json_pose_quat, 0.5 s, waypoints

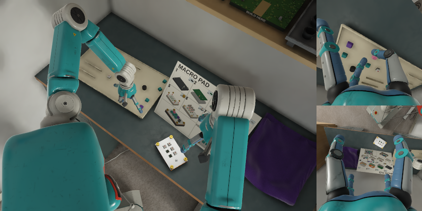R 418 35 559, 0 0 -100, -1 100 0, 126, tips 0 -73 123, 72 0 123, 0 72 123, -72 0 123. L 267 484 91, -1 0 -100, -88 -47 1, 18, tips 0 16 123, 95 0 110, 0 -16 123, -94 0 110. Base. Camera 193 -184 1245, 15 46 -88, 97 -25 4
{"right": {"position": [0.418, 0.035, 0.559], "rotation": [0.002, 0.003, -1.000, -0.001], "gripper": 0.126, "thumb": [0.000, -0.073, 0.123], "index": [0.072, 0.000, 0.123], "middle": [0.000, 0.072, 0.123], "ring": [-0.072, 0.000, 0.123]}, "left": {"position": [0.267, 0.484, 0.091], "rotation": [0.002, 0.856, -0.516, -0.003], "gripper": 0.018, "thumb": [0.000, 0.016, 0.123], "index": [0.095, 0.000, 0.110], "middle": [0.000, -0.016, 0.123], "ring": [-0.094, 0.000, 0.110]}, "base": [0.000, 0.000, 0.000]}

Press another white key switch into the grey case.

{"right": {"position": [0.419, 0.035, 0.559]}, "left": {"position": [0.266, 0.604, 0.080], "rotation": [0.000, 0.876, -0.483, -0.005], "index": [0.097, 0.000, 0.108], "middle": [0.000, -0.015, 0.123], "ring": [-0.097, 0.000, 0.108]}}
